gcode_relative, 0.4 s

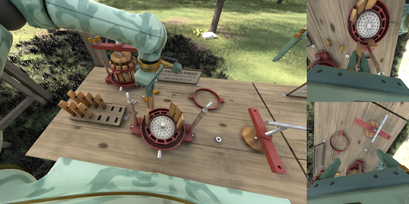R 471 -384 1172, 0 0 -100, -83 -56 0, 110. L 417 67 1046, 0 1 -100, -94 35 1, 11. Base. Head 9 54. Camera 138 11 1367, 58 9 -81, 15 -99 0

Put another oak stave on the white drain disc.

T1 G91 G1 X0.1 Y-0.4 Z-0.2
T2 G91 G1 X10.2 Y-63.0 Z-34.2 A-0.3 B0.1 C18.2 S0.1
